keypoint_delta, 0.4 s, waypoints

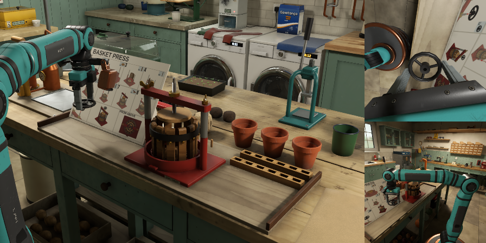R -340 504 1359, 0 100 0, 22 0 97, 81. Camera 660, 0 39 92, 100 0 0

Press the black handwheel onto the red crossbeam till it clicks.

R614380438502501510497501491
